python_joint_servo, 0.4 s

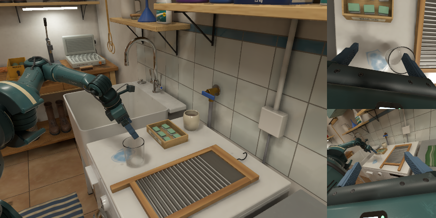R joints 25 31 10 137 -73 74 -7, 330 -115 1163, 19 98 -7, 97 -20 -15, 110. L joints 78 125 -80 138 -107 68 53, 268 498 966, 38 26 -89, 57 -82 0, 110. Torso joints 363. Camera 604 -230 1419, -25 87 -43, 96 27 -1
right.servo_j([0.441, 0.546, 0.174, 2.393, -1.277, 1.299, -0.116])
right.gripper.move(0.110)
left.servo_j([1.366, 2.174, -1.397, 2.406, -1.864, 1.184, 0.929])
left.gripper.move(0.110)
torso.move(0.363)

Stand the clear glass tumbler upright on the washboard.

right.servo_j([0.442, 0.546, 0.172, 2.392, -1.278, 1.298, -0.115])
left.servo_j([1.370, 2.195, -1.363, 2.467, -1.708, 1.126, 0.605])
